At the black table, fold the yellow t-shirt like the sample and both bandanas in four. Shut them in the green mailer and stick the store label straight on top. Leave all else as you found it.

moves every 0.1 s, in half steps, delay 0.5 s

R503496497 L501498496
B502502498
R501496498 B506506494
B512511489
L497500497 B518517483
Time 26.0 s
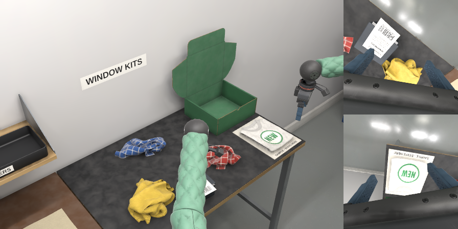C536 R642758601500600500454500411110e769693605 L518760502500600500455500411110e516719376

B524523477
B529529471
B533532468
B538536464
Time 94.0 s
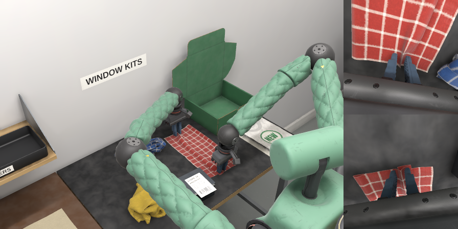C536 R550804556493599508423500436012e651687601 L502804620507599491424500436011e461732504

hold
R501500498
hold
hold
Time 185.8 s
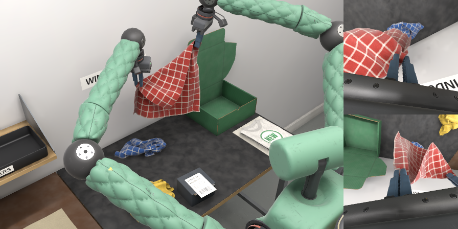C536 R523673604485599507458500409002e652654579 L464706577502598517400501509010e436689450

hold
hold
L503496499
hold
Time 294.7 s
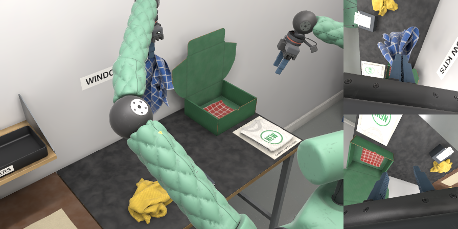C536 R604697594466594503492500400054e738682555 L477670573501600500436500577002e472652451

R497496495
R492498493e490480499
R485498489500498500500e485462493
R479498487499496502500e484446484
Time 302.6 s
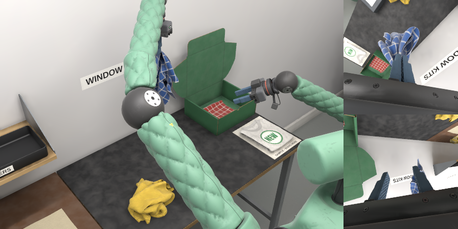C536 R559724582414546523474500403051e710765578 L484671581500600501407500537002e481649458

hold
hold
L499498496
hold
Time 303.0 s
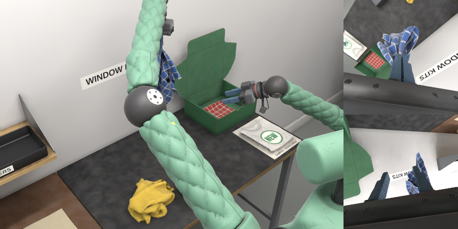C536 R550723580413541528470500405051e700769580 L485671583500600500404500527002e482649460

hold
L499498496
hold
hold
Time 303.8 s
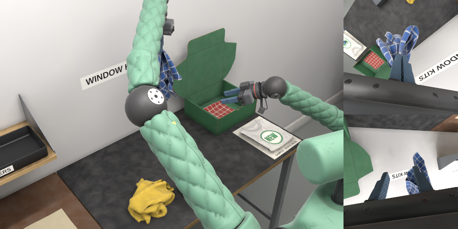C536 R550723580413541528469500405051e700769580 L485671583500600500404500526002e482650460

hold
hold
hold
hold
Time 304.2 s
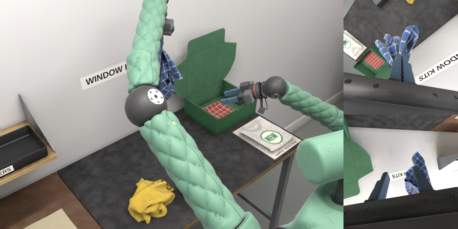C536 R550723580413541528469500405051e700769580 L485671583500600500404500527002e482650460

hold
hold
hold
hold
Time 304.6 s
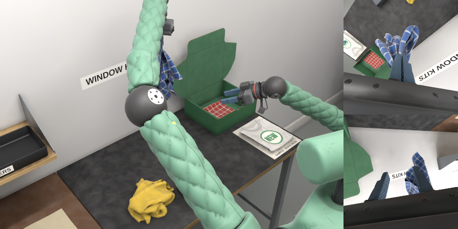C536 R550723580413541528469500405051e700769580 L485671583500600500404500527002e482650460

hold
hold
Re510482501
Re527460502
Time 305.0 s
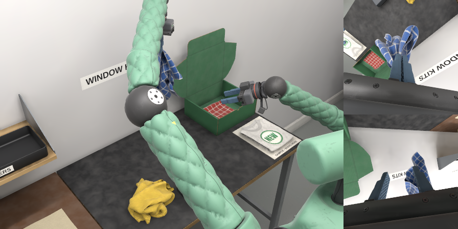C536 R550723580413541528469500405051e700769580 L485671583500600500404500527002e482650460

R499496497e535448503
Re531450502
Re529452501
Re527454501
Re519458500
Re519462500
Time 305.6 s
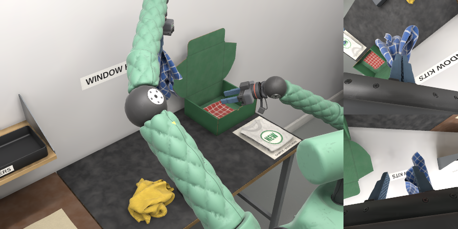C536 R550723580413541528469500405051e705762581 L485671583500600500404500527002e482649460

Re517462499
Re515460499
Re515462499
Re513464498
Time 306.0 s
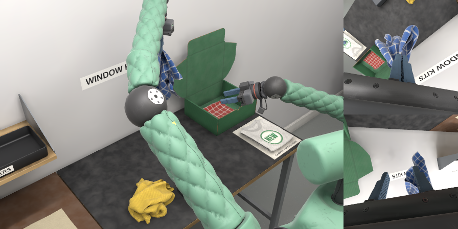C536 R549723580413541528469500405051e710751581 L485671583500600500404500527002e482650460

Re513466498
R499496496e509470499
Re507468498
Re509470499
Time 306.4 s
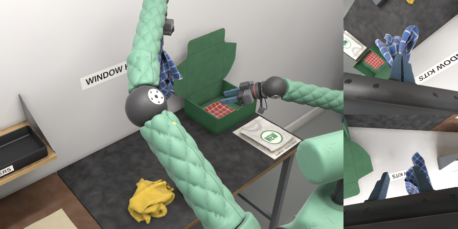C536 R550723581413541528469500405051e714742580 L485671583500600500404500527002e482650460

Re507468498
Re507474498 Le511514525
Re508472496
Re505474497 Le510514520
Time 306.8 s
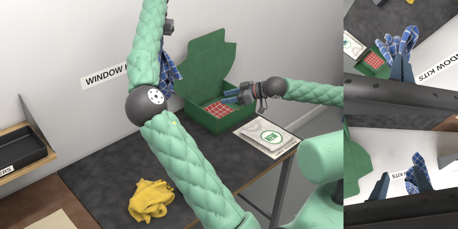C536 R550723580413541528469500405051e717735580 L485671583500600500404500527002e482650460

Re505468497
Re501472498
hold
hold
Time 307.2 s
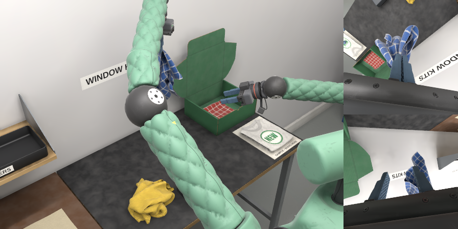C536 R550723580413541528469500405051e719728579 L485671583500600500404500527002e482650460

hold
hold
hold
hold
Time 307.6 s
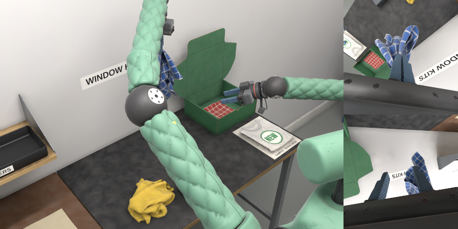C536 R550723580413541528469500405051e720722578 L485671583500600500404500527002e482649460

hold
hold
hold
hold
R491496495505498504500
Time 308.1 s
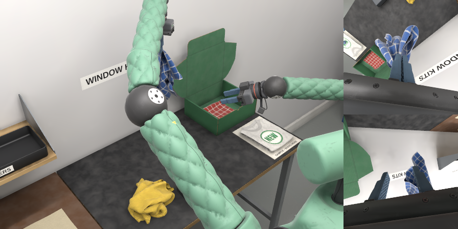C536 R550723580413541528469500405051e720723578 L485671583500600500404500527002e482649460

R479494493508498507497
R465492492514498509500e469506517
R456490494519498513500e464506520
R452490493521496513500e455516521
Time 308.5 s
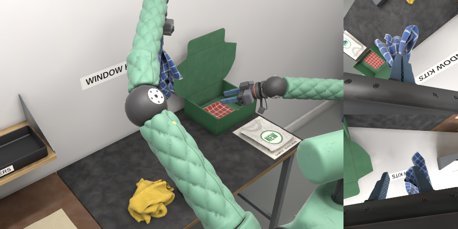C536 R550723580413541528469500405051e720723578 L485671583500600500404500527002e482649460

R452492493520496515500e455524521
R454490493520498515500
R452490493520498515497
R452490493520496515500
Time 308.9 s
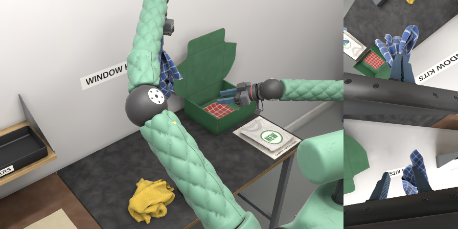C536 R542722580410531530471509405048e715723581 L485671583500600500404500527002e482650460

R450490492520496515500
R452490493521496513500
R454490491519498513500
R463490492517498512500
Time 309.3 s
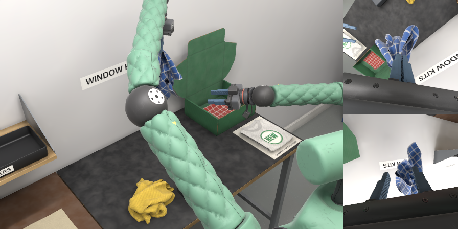C536 R532720579407517531472519406045e706727585 L485671583500600500404500527002e482650460

R473494493511498510500
R487494496506498506500
hold
hold
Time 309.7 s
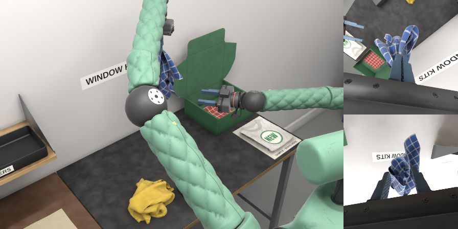C536 R523719579405506531472529408045e696734588 L485671583500600500404500527002e482649460

hold
hold
hold
hold
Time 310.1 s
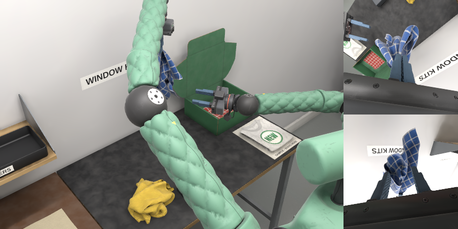C536 R520719578405500530472533410045e693737589 L485671583500600500404500527002e482649460

hold
hold
hold
hold
hold
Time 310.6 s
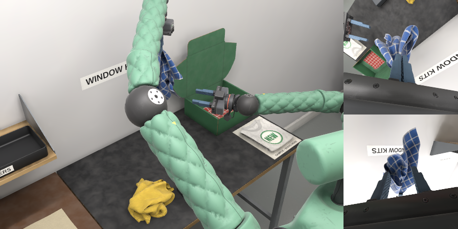C536 R519719578405500530472532410045e693738589 L485671583500600500404500526002e482649460

hold
hold
hold
R495500496506504500500e491504503
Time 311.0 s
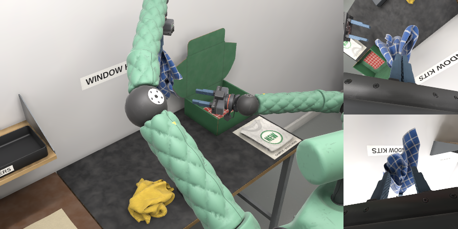C536 R520719578405500530472532410045e693738589 L485671583500600500404500527002e482649460

R492504497510506501497
R489508496514510503500
R486512497518512502500
R483510501522514503500
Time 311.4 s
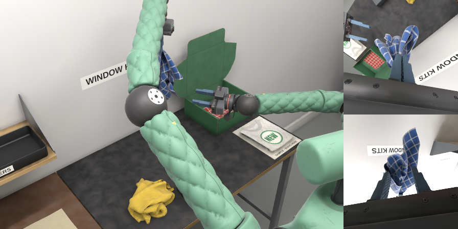C536 R520719578405500530472532410045e693738589 L485671583500600500404500527002e482649460

R482510503522514503500
R480508502522516503500
R480504504520514502500
R478502503520514502500e460524506
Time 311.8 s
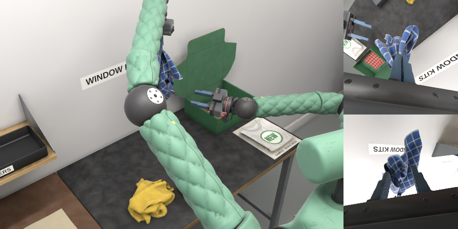C536 R517721578407496536466541415042e689740590 L485671583500600500404500526002e482649459

R479500506520514502497e461522504
R477500505518512504500e459520503
R477496507514510503500
R474496508510506501500
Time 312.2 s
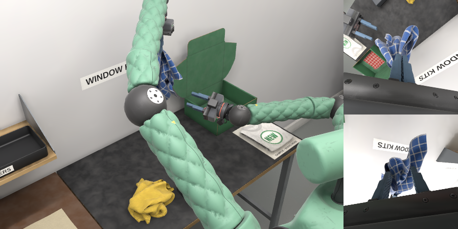C536 R513723580411487544456554428042e681746591 L485671583500600500404500527002e482649459

R473492512
R470490513
R470488513500500500497
R475488513
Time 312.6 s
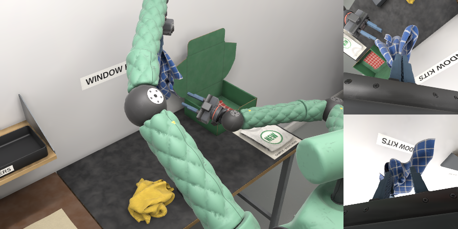C536 R509724582415481549450560437039e674748592 L485671583500600500404500527002e482649460

R480490508
Re487498502
hold
hold
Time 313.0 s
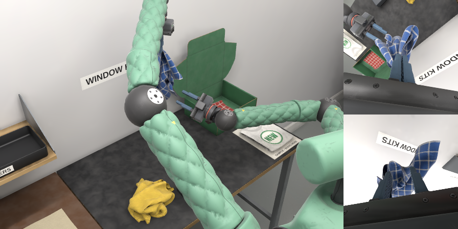C536 R503723585415480549450561439036e669749593 L485671583500600500404500527002e482649460

hold
R499496497
hold
hold
